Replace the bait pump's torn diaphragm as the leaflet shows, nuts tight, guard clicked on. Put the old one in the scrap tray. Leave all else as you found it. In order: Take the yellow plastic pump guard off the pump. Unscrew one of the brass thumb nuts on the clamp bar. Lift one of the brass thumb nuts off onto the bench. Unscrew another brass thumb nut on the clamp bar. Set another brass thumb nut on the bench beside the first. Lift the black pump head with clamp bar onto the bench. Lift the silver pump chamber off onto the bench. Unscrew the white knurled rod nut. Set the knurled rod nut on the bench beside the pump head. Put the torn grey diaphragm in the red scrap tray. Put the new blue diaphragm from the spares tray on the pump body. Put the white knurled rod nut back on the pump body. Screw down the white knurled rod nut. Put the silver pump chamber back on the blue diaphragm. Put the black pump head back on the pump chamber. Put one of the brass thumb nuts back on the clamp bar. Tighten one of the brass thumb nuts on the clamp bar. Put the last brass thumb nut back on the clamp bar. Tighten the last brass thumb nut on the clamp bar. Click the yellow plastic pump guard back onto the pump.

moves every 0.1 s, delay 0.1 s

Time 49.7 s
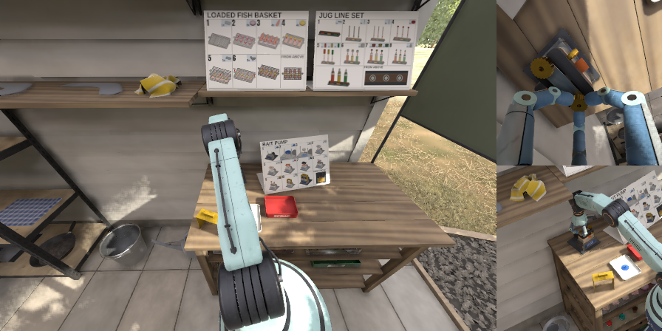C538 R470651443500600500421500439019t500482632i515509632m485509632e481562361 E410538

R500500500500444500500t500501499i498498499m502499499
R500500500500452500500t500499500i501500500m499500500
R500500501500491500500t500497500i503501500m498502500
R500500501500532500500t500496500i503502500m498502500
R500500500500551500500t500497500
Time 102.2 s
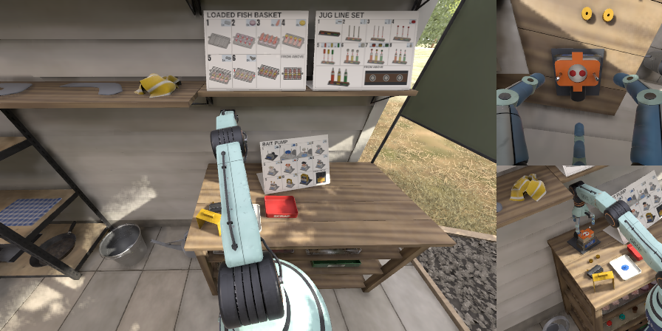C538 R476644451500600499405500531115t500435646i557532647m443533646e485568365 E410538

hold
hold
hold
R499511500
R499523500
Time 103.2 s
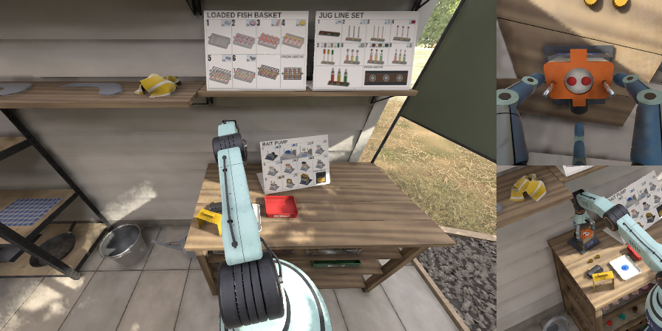C538 R476659453500600500405500531114t500435646i556532647m443533646e485576368 E410538

R500504500i490494500m511494500
Rt500508500i490494500m511494500
Rt500497500i498498500m502499500
R500500500500499500500t500502501i492494500m506497500
Rt500508500i486490499m510494499
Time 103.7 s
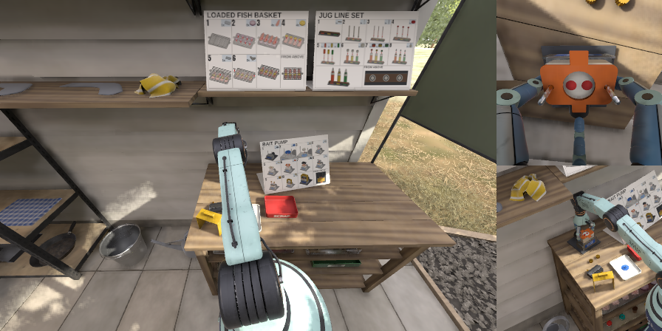C538 R476661453500600500405500531096t500440647i549529647m455526646e485577368 E410538

R500500499500499500500t500511500i485490499m513492499
Rt500515499i481487497m515491497
R500499500500499500500t500518499i482485497m511493498
R500499500500499500500i483484498
R500500499501499500500t500516499i483483497
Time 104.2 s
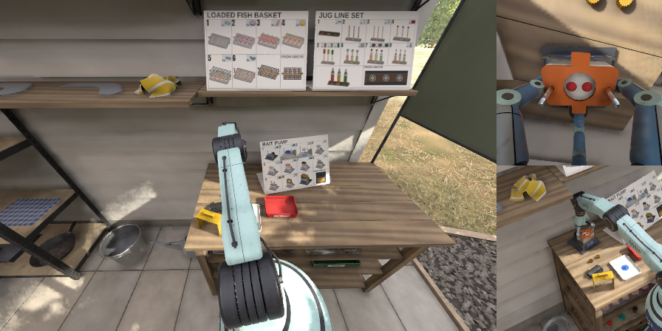C538 R476661452500600500404500529079t500443647i545530646m473516644e485576368 E410538

R500500499500499500500i484482497m501500500
hold
R499499500i485480497
hold
R500496500i486479497
R500487500
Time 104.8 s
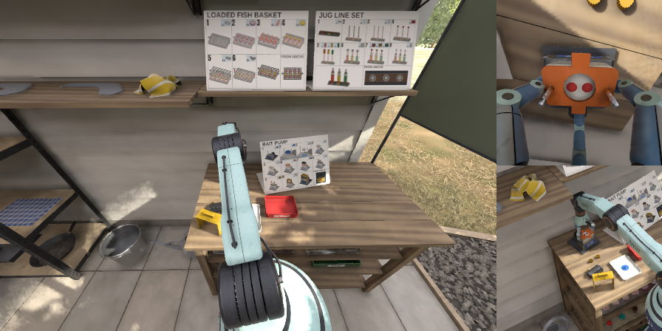C538 R476661452500600500404500528077t500443646i544531646m474515644e485576368 E410538

R500477500
R500469499
R500466499500500500500i486478497
R500470500
R501477500
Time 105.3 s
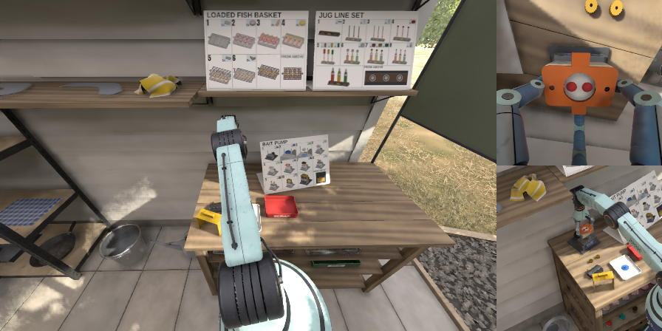C538 R476649452500600500404500528077t500443646i545530646m474515644e485571366 E410538

R501488499
Rt499516499i487478497
hold
hold
R500493499
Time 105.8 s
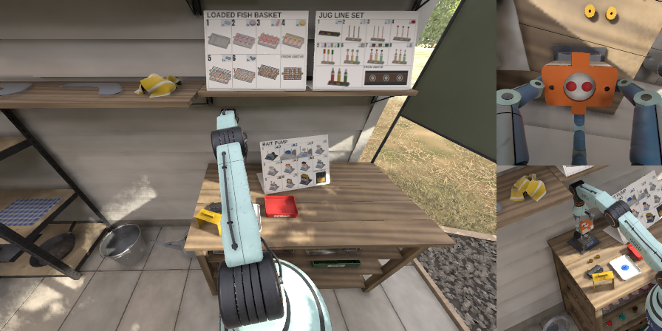C538 R476643452500600500404500528078t500443646i546529646m474515644e486569365 E410538

R502488497
R507490492500503500500
R514497485500508500500
R521499476499512500500
R527499469499514500500
